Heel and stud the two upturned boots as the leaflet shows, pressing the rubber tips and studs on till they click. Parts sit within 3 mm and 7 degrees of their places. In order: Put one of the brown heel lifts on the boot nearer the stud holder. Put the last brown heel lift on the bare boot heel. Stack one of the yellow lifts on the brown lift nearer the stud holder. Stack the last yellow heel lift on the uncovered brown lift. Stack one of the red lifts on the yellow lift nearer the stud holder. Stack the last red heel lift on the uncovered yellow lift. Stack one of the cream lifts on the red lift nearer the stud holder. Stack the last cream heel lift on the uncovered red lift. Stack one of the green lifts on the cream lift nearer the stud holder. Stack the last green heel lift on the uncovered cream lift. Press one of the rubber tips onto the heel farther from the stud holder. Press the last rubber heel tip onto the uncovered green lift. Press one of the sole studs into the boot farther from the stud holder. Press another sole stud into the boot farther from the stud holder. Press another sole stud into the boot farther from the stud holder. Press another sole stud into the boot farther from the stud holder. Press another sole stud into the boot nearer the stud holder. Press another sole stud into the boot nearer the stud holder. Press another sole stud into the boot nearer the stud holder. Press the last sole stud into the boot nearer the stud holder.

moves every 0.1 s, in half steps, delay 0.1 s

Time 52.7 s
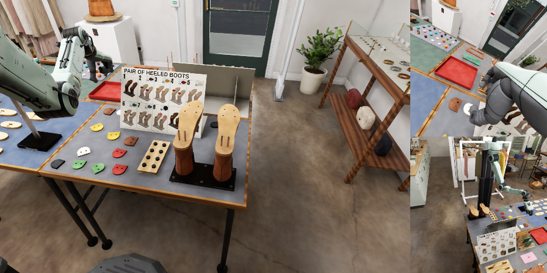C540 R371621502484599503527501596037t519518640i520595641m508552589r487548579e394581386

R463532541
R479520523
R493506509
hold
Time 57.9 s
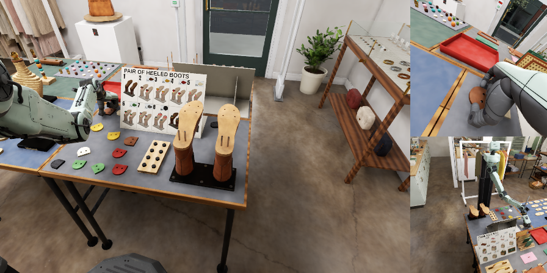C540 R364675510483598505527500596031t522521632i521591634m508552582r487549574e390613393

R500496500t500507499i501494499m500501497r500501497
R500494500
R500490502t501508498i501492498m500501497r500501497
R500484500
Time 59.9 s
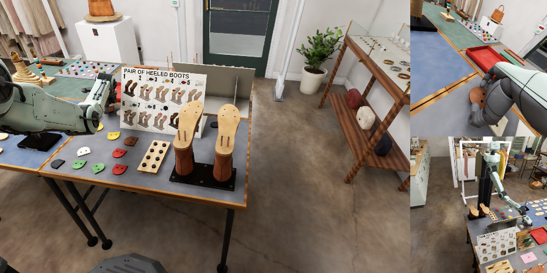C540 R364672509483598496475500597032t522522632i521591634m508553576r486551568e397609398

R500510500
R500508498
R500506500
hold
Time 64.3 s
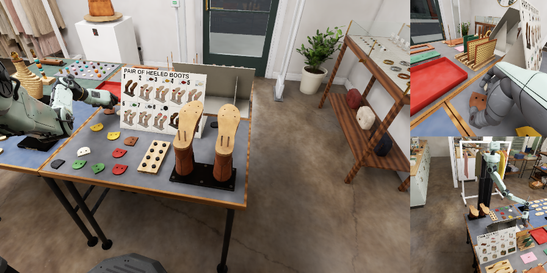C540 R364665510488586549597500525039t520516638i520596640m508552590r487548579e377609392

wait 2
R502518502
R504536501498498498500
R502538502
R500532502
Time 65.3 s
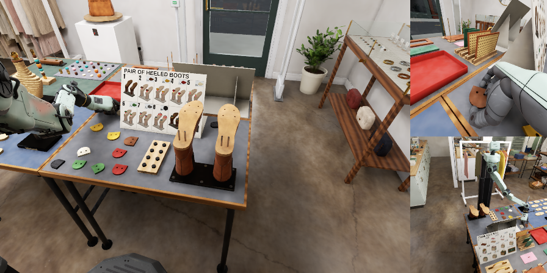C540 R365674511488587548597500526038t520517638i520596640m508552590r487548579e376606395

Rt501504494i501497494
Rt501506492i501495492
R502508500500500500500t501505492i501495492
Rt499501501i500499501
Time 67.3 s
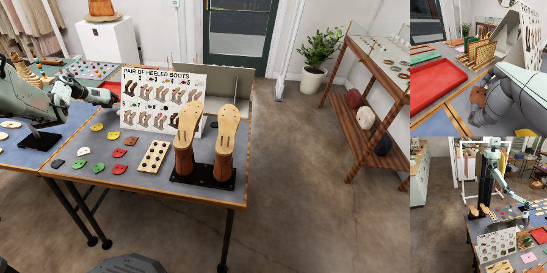C540 R365662510487587548597500526031t522522633i521590634m508553580r487550571e376597394

R500460500t500507498i501493498r500501498e500458500
R500458500m500501498r500501498e500460500
R500460500m500500498e500460500
R500464500r500500499e500460500
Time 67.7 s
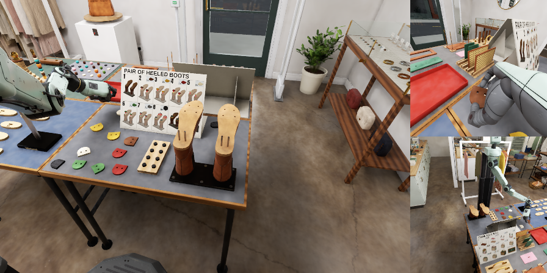C540 R365653510487587548597500526031t522522632i521590634m508554577r487552569e376588394

R500464500e500460500
R500460500e500462500
R500460500e500462500
R502464500e500462500
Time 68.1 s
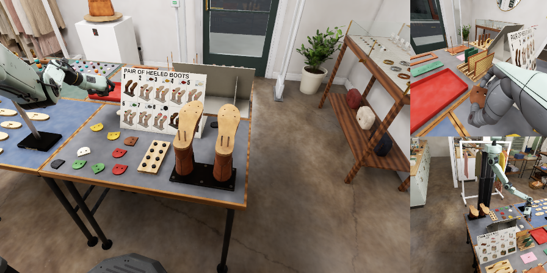C540 R365644511487587548597500526031t522522632i521590634m508554576r487551568e376579394

R502462500e500462500
R500460500e500462500
R500462500e500460500
R500462498e500460500
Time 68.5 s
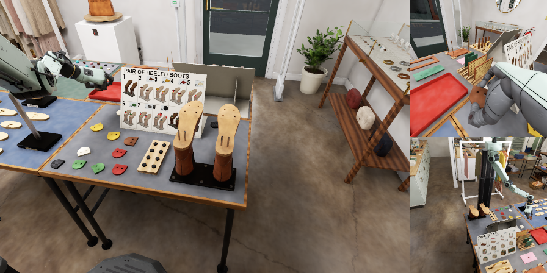C540 R365636511487587548597500526031t522522632i521590634m508554576r487551568e376571394

R500460500e500460500
R500460500e500460500
R500460500e500460500
R500460500e500460500
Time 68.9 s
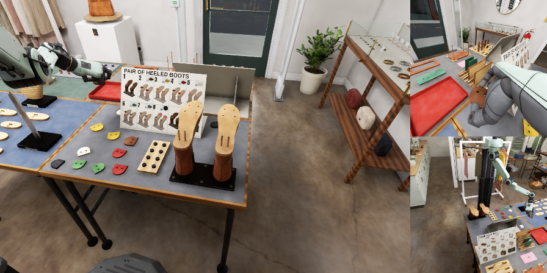C540 R365627510487587548597500526031t522522632i521590634m508554576r487551568e376562394

R500466500e500458502
R500476500e499458504
R500486500e498472502
hold
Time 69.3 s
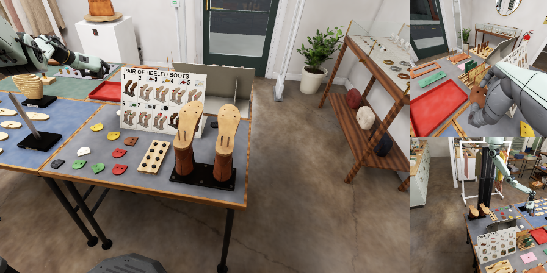C540 R365621510487587548597500526031t522522632i521590634m508554576r487551568e376553395

hold
R511492489500496500500
R521484475500494500500
R530484464500492500500
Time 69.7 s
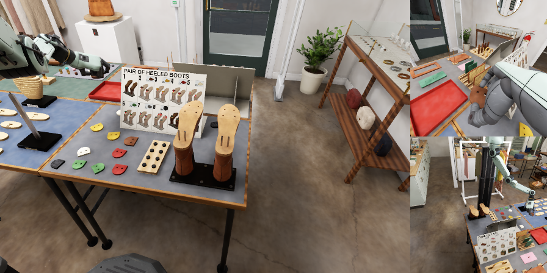C540 R366620509487587547596500528031t522522632i521590634m508554576r487551568e377554393

R537484459498490500500
R540488452496488499500
R544490448494486499500
R556490438487484496500
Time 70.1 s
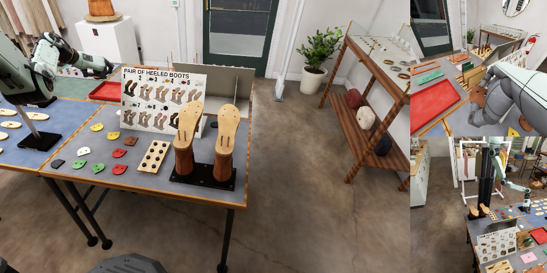C540 R374616499483588544594500535031t522522632i521590634m508554576r487551568e385566380

R567488431481480490500
R567488431476480487500
R564488435472480486500
R563488439472482484500
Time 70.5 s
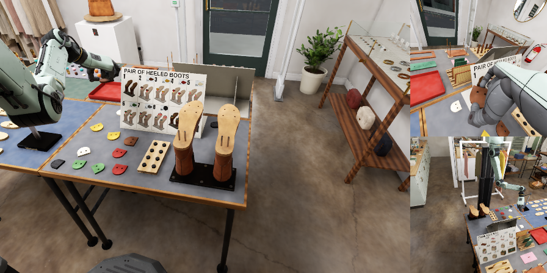C540 R388614484485595529588500548031t522522632i521590634m508554576r487551568e394575368

R563490441471482482500
R565492439471482482500
R570490434476480483500
R573490430482480486500
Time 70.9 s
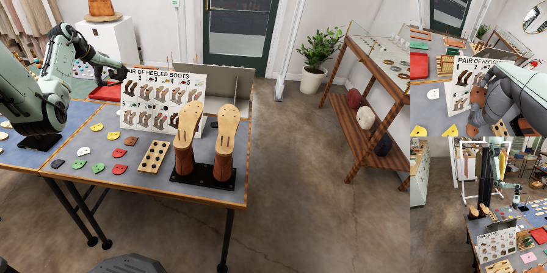C540 R402612469495600507580500561031t522522632i521590634m508554576r487551568e398578362

R575490426489480491500
R575490426493480495500
R575490426498480498500
R575490424500480500500
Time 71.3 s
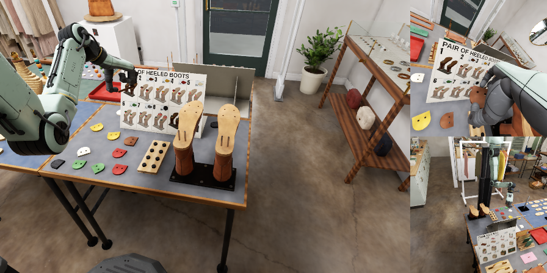C540 R419610453500600500569500573031t522522632i521590634m508554576r487551568e404582349

R573492426500480502500
R566492435505482507500
R559492440508484511500
R553492445508486513500
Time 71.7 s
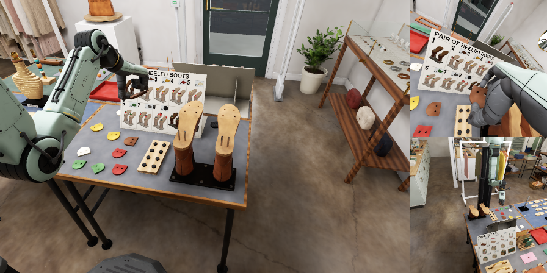C540 R434608437495600503557500582031t522522632i521590634m508554576r487551568e407584333

R550494451510488515500
R547496456510490517500
R547496456510490517500
R547496456508488517500
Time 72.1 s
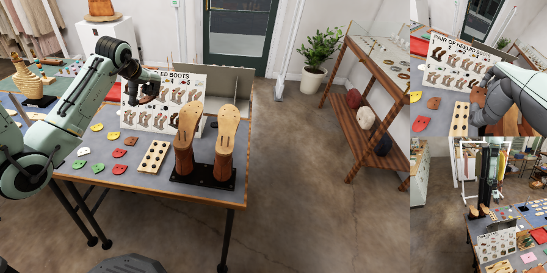C540 R445606427483598510549500587031t522522632i521590634m508554576r487551568e405585325

R547498457509488519500
R547498457509488519500
R550500453507488519500t501508498
R554500450507488519500
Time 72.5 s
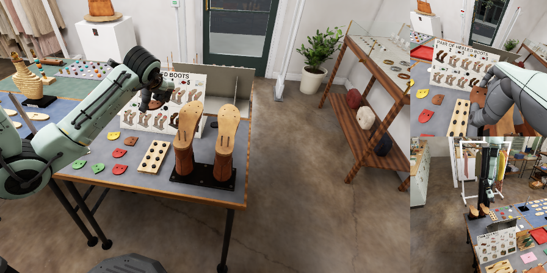C540 R454605417468594515540500591031t522522632i521590634m508554576r487551568e405585325

R561504445506486517500
R569508438504484516500
R572514436502482512500
R571522438499482506500
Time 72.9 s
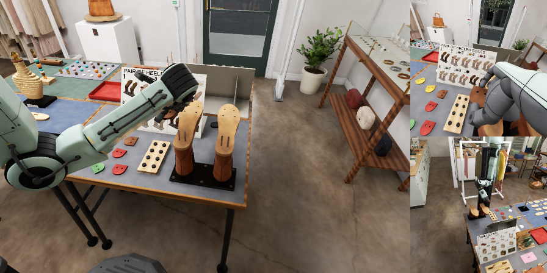C540 R468606405455588515530499595031t522522632i521590634m508554576r487551568e414584330

R558528450498486502500
R535530471498492500500
R515526488
R503514496498498498500
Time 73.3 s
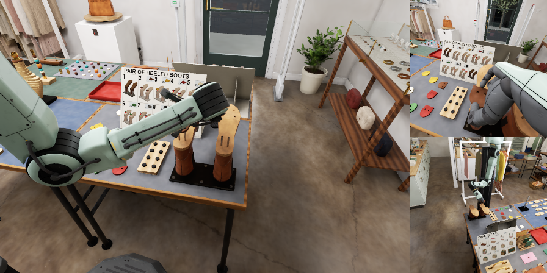C540 R478612395451587512522499598031t522522632i521590634m508554576r487551568e424583332

hold
hold
hold
hold
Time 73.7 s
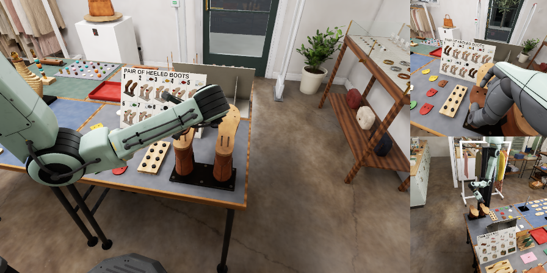C540 R479613395452587511521500598031t522522632i521590634m508554576r487551568e424583332

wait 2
R498502500
R500506500
R500508500500498498500
R500510500
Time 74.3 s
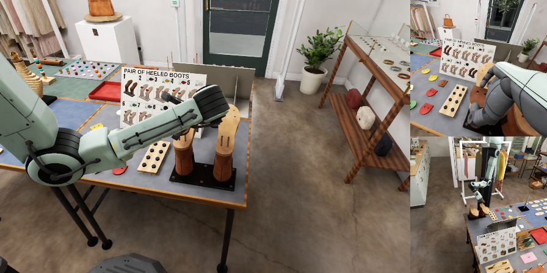C540 R478614395452587511521500598031t522522632i521590634m508554576r487551568e424583332

R500510500500498498500
R501510504
R501510504
R500510502
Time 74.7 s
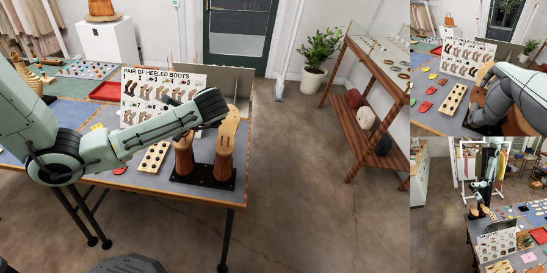C540 R479616395453588510520500598031t522522632i521590634m508554576r487551568e424583332

R500510500
R498508500
R498508500
R500510500
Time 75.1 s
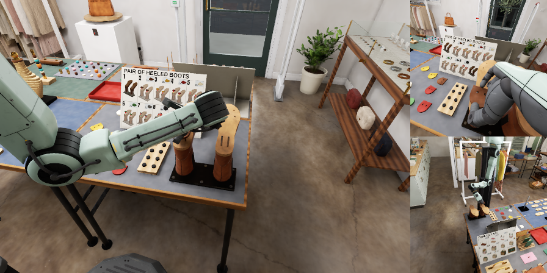C540 R479618396453588510520500598031t522522632i521590634m508554576r487551568e424583332

R500510500
R500510500
R500510500
R500510500
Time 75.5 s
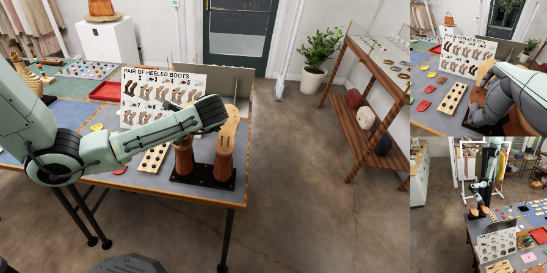C540 R479620396453588510520500598031t522522632i521590634m508554576r487551568e424583332

R500510500
R500510500
R500510500
R500510498
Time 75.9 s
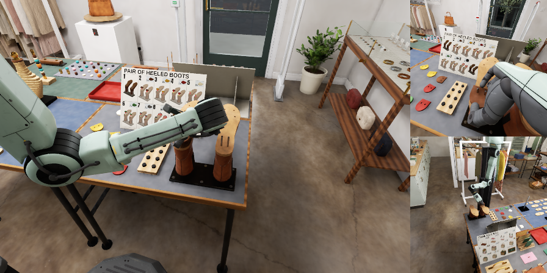C540 R479623396453588510520500598031t522522632i521590634m508554576r487551568e423583331

R500510498
R500510500
R500508500
R500508500
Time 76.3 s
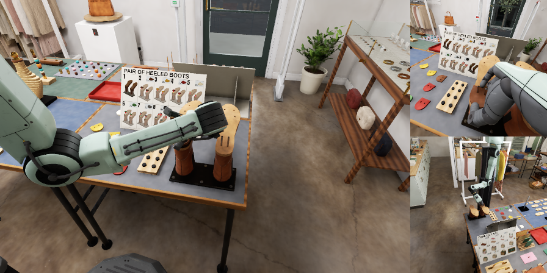C540 R479625395453588510520500598031t522522632i521590634m508554576r487551568e423583331

R500510500
R500510500
R500508500
R500504500
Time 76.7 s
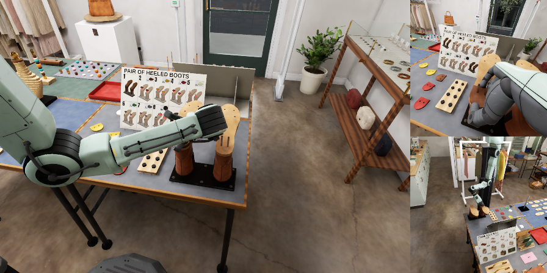C540 R479627395453588510520500598031t522522632i521590634m508554576r487551568e423583331

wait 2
R500502500t499505499i500496500
R500498500t500501500i500499500
R500494500t500499501i500500501
R500490500t499499502i500501502
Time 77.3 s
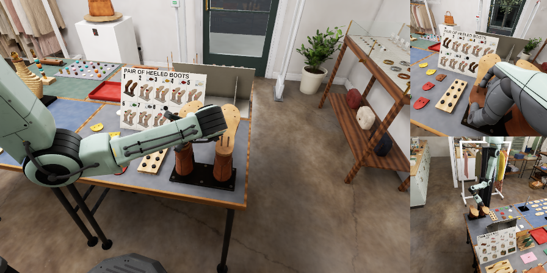C540 R479627395453588510520500598031t522522632i521591634m508554576r487551568e423583331

R498482500t499498503i500502503
R498472500t498497504i498504505m500499505r500498505
R500464500r500499506
R498458502t498498502m500500507r500499506
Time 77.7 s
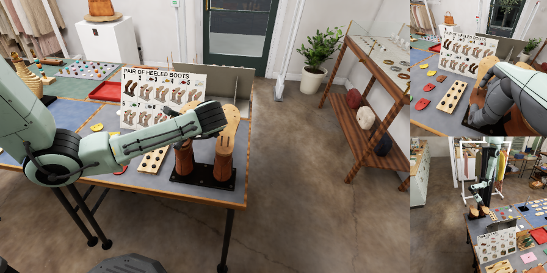C540 R478623395453588510520500598035t521520636i521593638m508553577r487551569e423583331

R487454508500504500500i500501501m500500507r500499506
R472452516500510500500t500499501m500500507r500498505
R445460529500518498500t500499501m500500505r500499504
R423474542499524492500t500499501m500500503
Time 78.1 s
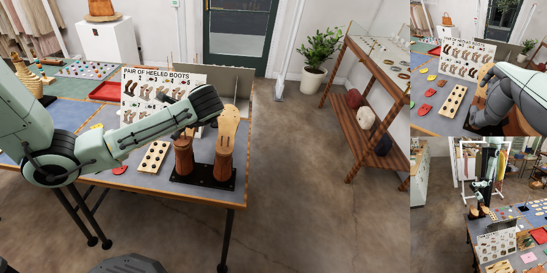C540 R476613397454588511523500597037t520518638i520596640m508553586r487549577e421584331

R419490545494526487500
R429502542491526481500
R446510535491524477500
R458514530489522477500
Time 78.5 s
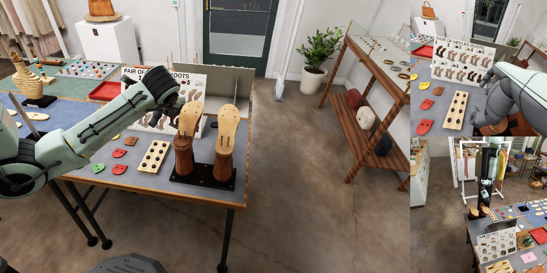C540 R460610407466593515541501591038t520517639i520596640m508553589r487548579e403585324

R465518527489520479500
R469520526489518479500
R471522526487518481500
R471524526487520481500
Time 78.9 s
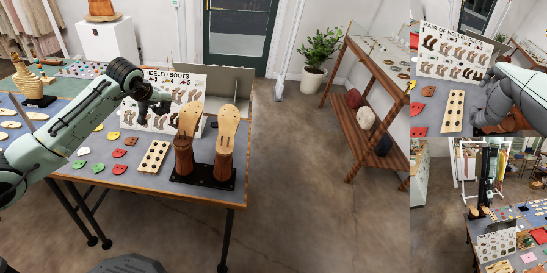C540 R453614413484598510555501583038t520517639i520596640m508553589r487548579e397584315

R471528528488522483500
R470532530490524487500
R468538534490526489500
R463544537495530493500
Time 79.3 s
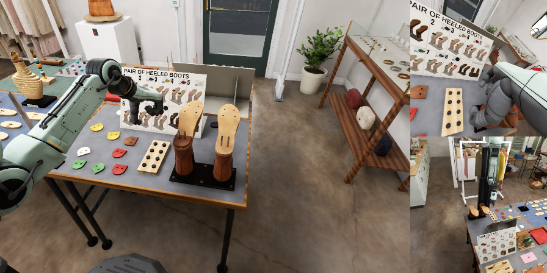C540 R447621418497600502569501573038t520517639i520596640m508553589r487548579e401584314

R457546538500534498500
R455548538502536502500
R456548536504536503500
R460546534511532507500
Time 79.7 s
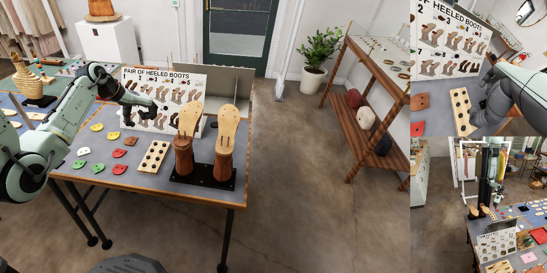C540 R438631426500600500585500553038t520517639i520596640m508553589r487548579e405585322

R465542527517528510500
R469538522524524511500
R470536518528522510500
R472534518527522508500
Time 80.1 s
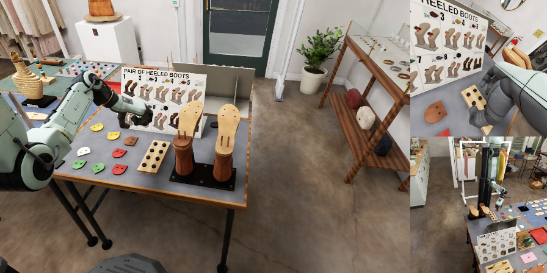C540 R429640434495599513594500533038t520517639i520596640m508553589r487548579e406585326

R472532518527522507500
R472532520527524507500
R470534520527524505500
R465536525525526503500
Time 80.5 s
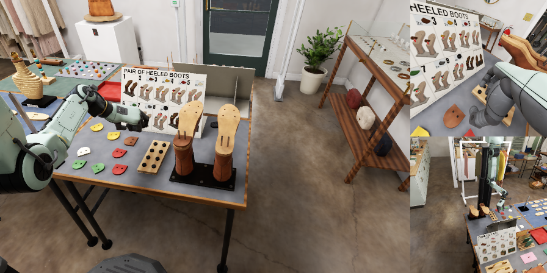C540 R423648438494594534599500516038t520517639i520596640m508553589r487548579e406585325

R461540527520528501500
R460544532514530500500
R462550531506528501500
R471546524502520502500
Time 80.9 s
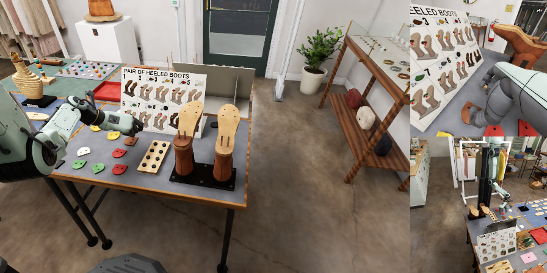C540 R415656445503587548600500495038t520517639i520596640m508553589r487548579e403584335

R485534512500512500500
R494522503
R498512500
hold
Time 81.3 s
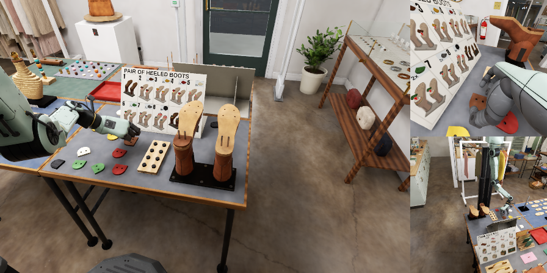C540 R411664449508587549599499484038t520517639i520596640m508553589r487548579e399582347

hold
hold
R500520498
R500536498500502500500
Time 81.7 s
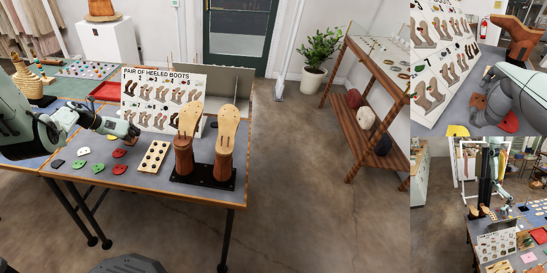C540 R411665449508587549599500484038t520517639i520596640m508553589r487548579e399582347

R500538500
R500532502
R500526500
R498518500
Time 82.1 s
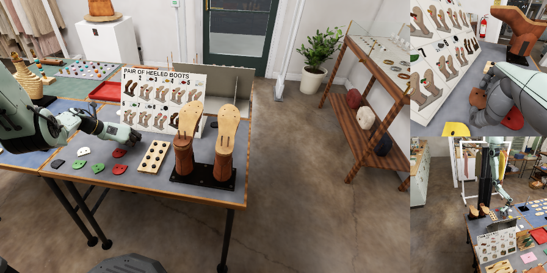C540 R411673448508587549599500483038t520517639i520596640m508553589r487548579e397581352

R499512496
Rt500501497i500498497
R502512498t501504492i501495492
Rt500505492i501495492
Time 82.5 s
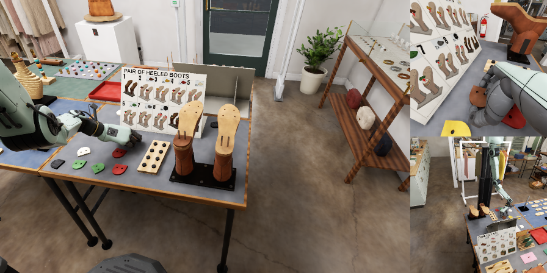C540 R411674448508587549599500484038t521517638i521596639m508553589r487548579e397580353

Rt500504495i501497496
Rt499502502i500497502
Rt499504503i500494502m500500496r500500497
Rt499507503i500491501r500500496
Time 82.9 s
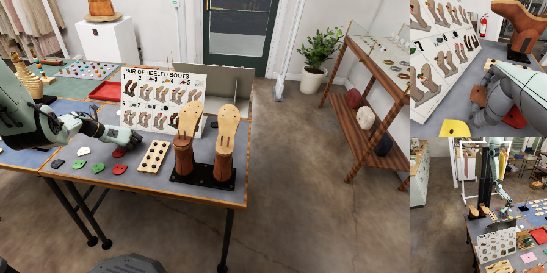C540 R411676448508587549599500484033t522521631i521593633m508553589r487548579e397580354

Rt500504501i500494500m500500496
Rt501505499i501494498m500500496r500500497
Rt501503498i501496498m500500496r500500497
Rt500503498r500501497
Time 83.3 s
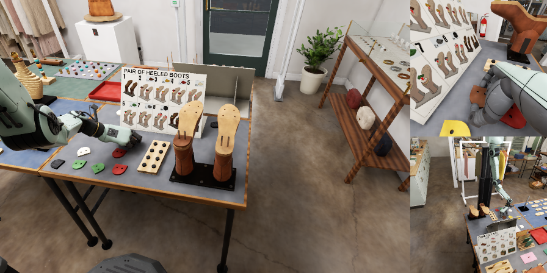C540 R411675448508587549599500484032t522521634i521592635m508553584r487548575e397580353

R500502500
R500500500
R500498500
R500494500
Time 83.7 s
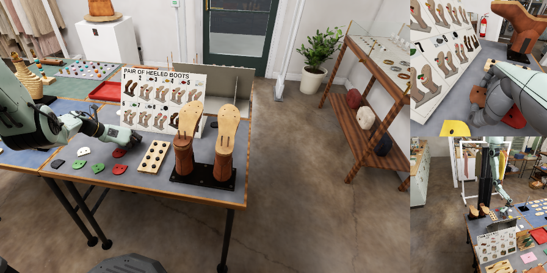C540 R411675448508587549599500484032t522521633i521591634m508553581r487549572e397580353

R500490500
R500486500t499503500m500500501r500500501
R502478498i500497499
R507460495500496500500t500504499i500496499m500500499r500501499
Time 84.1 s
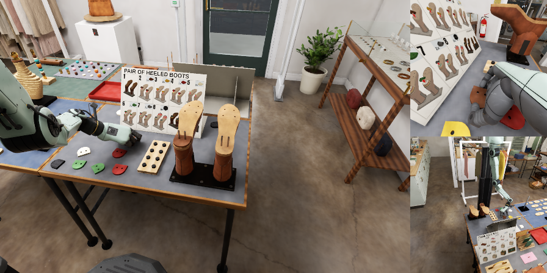C540 R411673448508587549599500484030t521522633i522590634m508553582r487549573e397581352

R515444490500492500500t501505499m500501498
R528440482500486500500t501506498i501495498m500501497r500501498
R539442477498482500500t501507498i501494498m500501497r500501498
R543440472496478501500i501493498m500500497r500501497
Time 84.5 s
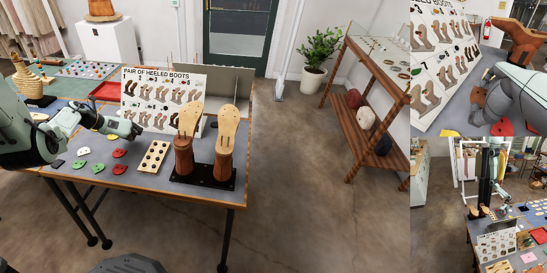C540 R415661445504588548600500492031t522522633i521590634m508554580r487551571e402584341

R546438470490476499500
R552436469482474498500m500500498r500500498
R551436471477474497500
R547438474473476495500
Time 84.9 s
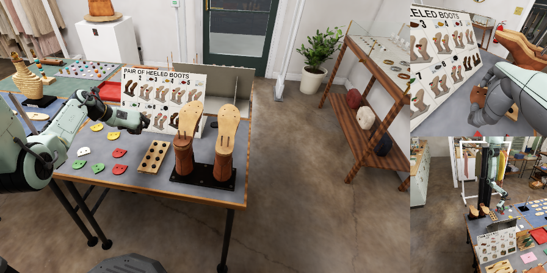C540 R426647438495592538599501510031t522522633i521590634m508554577r487551568e406585325

R543442476471478494500
R542444478471478494500
R542442478473476492500
R543438476472476490500
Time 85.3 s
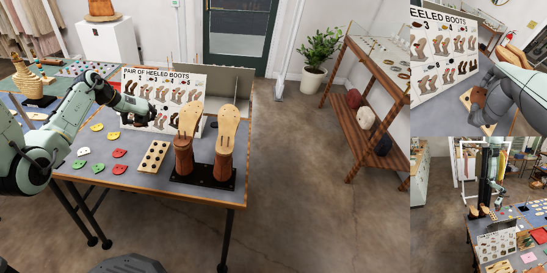C540 R435634432494598517596501528031t522522633i521590634m508554576r487551568e406585324

R548434469477474491500
R554430465481472492500
R561430460489468493500
R565432457496468497500
